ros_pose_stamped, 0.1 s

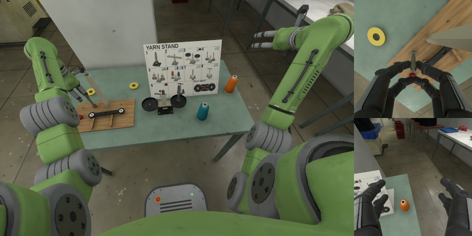R 622 -470 348, 83 -17 -53, -21 -98 -1, 116, tips 18 -66 147, 18 66 147, -18 66 146, -18 -66 147. L 630 427 116, 0 0 -100, -71 -71 0, 6, tips 19 11 146, 18 -11 146, -18 -4 144, -18 7 144. Base. Camera 103 -8 659, 53 -7 -85, -12 -99 0
right_pose: {position: {x: 0.6218, y: -0.4701, z: 0.3482}, orientation: {x: 0.870, y: -0.093, z: 0.482, w: 0.049}}
right_gripper: {position: 0.1160}
right_thumb: {thumb_x: 0.0184, thumb_y: -0.0661, thumb_z: 0.1466}
right_index: {index_x: 0.0184, index_y: 0.0659, index_z: 0.1466}
right_middle: {middle_x: -0.0184, middle_y: 0.0658, middle_z: 0.1463}
right_ring: {ring_x: -0.0184, ring_y: -0.0659, ring_z: 0.1468}
left_pose: {position: {x: 0.6300, y: 0.4265, z: 0.1161}, orientation: {x: -0.924, y: 0.383, z: 0.000, w: 0.002}}
left_gripper: {position: 0.0062}
left_thumb: {thumb_x: 0.0189, thumb_y: 0.0114, thumb_z: 0.1457}
left_index: {index_x: 0.0184, index_y: -0.0108, index_z: 0.1460}
left_middle: {middle_x: -0.0184, middle_y: -0.0036, middle_z: 0.1436}
left_ring: {ring_x: -0.0184, ring_y: 0.0067, ring_z: 0.1438}
base: {forward: 0.0000, left: 0.0000, turn_left: 0.000}

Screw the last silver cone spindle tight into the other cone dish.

right_pose: {position: {x: 0.6217, y: -0.4703, z: 0.3482}, orientation: {x: 0.870, y: -0.093, z: 0.482, w: 0.049}}
right_gripper: {position: 0.1165}
right_index: {index_x: 0.0184, index_y: 0.0661, index_z: 0.1466}
right_middle: {middle_x: -0.0184, middle_y: 0.0652, middle_z: 0.1466}
right_ring: {ring_x: -0.0184, ring_y: -0.0654, ring_z: 0.1466}
left_pose: {position: {x: 0.6283, y: 0.4261, z: 0.1412}, orientation: {x: -0.924, y: 0.383, z: -0.001, w: -0.003}}
left_gripper: {position: 0.0000}
left_thumb: {thumb_x: 0.0188, thumb_y: -0.0057, thumb_z: 0.1376}
left_index: {index_x: 0.0184, index_y: 0.0150, index_z: 0.1328}
left_middle: {middle_x: -0.0184, middle_y: 0.0161, middle_z: 0.1322}
left_ring: {ring_x: -0.0184, ring_y: -0.0123, ring_z: 0.1338}
